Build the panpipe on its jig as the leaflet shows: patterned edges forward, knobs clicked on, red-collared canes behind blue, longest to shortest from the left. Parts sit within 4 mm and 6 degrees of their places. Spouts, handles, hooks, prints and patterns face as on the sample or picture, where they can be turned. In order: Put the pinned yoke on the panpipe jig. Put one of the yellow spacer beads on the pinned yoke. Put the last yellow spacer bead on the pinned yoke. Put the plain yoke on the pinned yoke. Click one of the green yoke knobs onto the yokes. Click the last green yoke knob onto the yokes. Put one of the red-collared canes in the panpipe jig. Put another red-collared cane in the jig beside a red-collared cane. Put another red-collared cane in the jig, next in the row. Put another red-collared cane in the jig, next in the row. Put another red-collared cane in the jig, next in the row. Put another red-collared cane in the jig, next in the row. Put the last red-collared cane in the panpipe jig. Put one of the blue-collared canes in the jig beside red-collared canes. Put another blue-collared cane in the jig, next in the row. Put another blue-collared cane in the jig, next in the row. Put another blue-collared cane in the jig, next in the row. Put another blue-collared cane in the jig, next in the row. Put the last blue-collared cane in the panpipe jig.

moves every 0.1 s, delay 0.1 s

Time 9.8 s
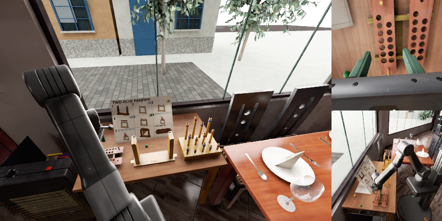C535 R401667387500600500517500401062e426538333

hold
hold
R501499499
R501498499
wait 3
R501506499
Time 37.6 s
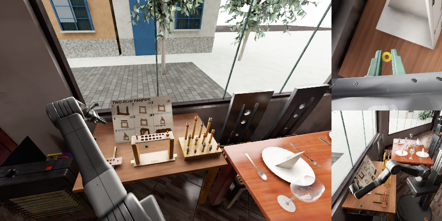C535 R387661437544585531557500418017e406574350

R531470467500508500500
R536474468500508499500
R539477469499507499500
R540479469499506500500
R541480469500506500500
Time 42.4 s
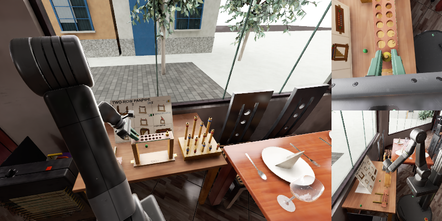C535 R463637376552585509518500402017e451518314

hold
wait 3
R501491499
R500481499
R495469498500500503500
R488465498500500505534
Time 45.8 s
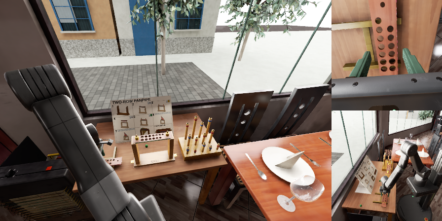C535 R405676367500600500518500402062e422536327

R500518500
R501514499
R501507499
R501502500
hold
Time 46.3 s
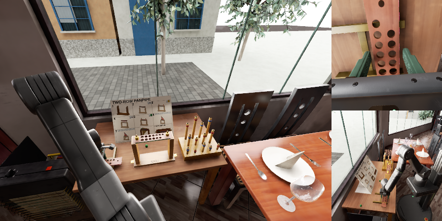C535 R405686367500600500518500402062e418542332

R500499500500500500480
R500499499
hold
hold
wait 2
R501491500
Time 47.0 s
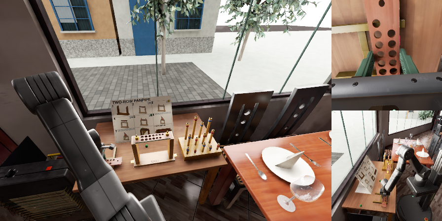C535 R405686367500600500518500402048e417542332

R501481500500500500490
R501467499
R500456499
R500448499
R501446500
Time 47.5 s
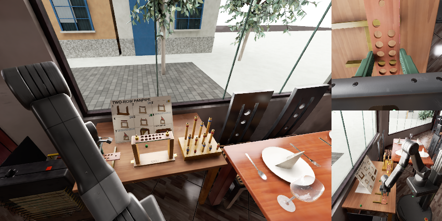C535 R405670367500600500518500402048e424533325

R503446500
R505447500
R511448501
R517449502
R526454503
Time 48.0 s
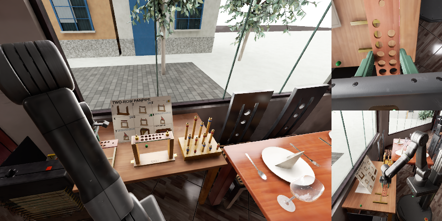C535 R407644368500600500518500402048e440520311

R534460505
R542468506
R547476507
R550484508
R552491508
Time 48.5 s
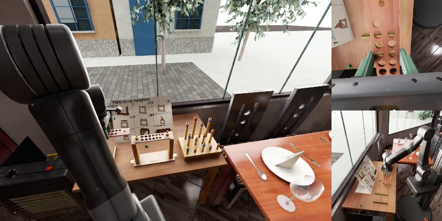C535 R429623371500600500518500402048e456513301

R553496508
R554497508
R554498508
R554499508
R554499509
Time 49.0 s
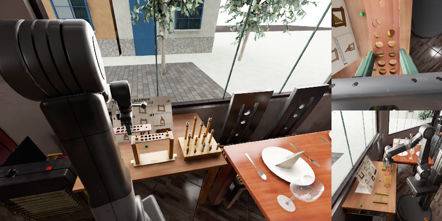C535 R457621376500600500518500402048e465512298

R553500509
R547508507
R538516506
R522520504
R508518501
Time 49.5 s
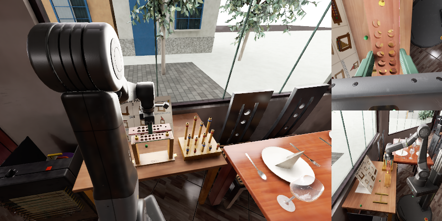C535 R481625380500600500518500402048e470513304

R501510500
R500503499
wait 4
R499500499
R498500499
hold
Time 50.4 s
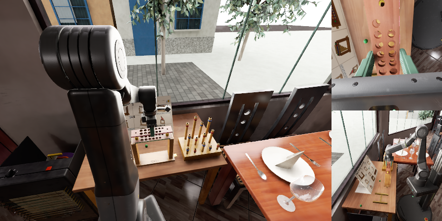C535 R482629380500600500518500402048e470514307

hold
hold
R500501499501501500500
R500503500
R500504499
R500505499
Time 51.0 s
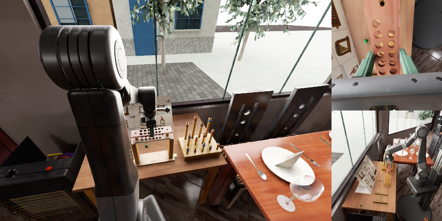C535 R482630380500600501517500401048e470514308

R500505499
R500506500
R500506499
R500505499
R500505499
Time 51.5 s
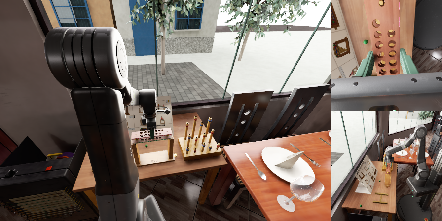C535 R482633380500600500517500402048e470514310

R499504500
R499502500
R500501499
R500501499500501500500
hold
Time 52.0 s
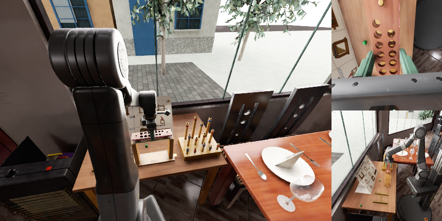C535 R482635380500600500517500402048e470515311

hold
R500500499
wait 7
R500500499500500500511
hold
hold
hold
hold
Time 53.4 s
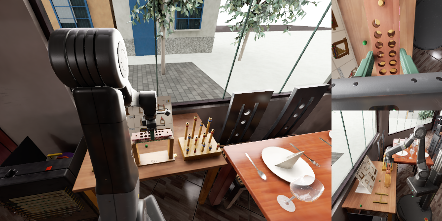C535 R482635379500600500517500401058e470515311

hold
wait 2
R499491500
R498481500500500500472
R495468501
R489461503
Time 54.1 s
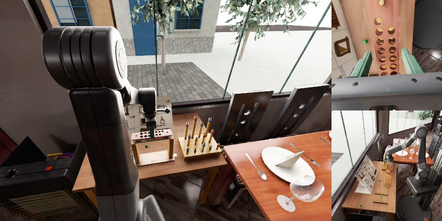C535 R482630380500600500517500401059e470514309

R474468508
R460482513
R453500517
R452514517
R453521516
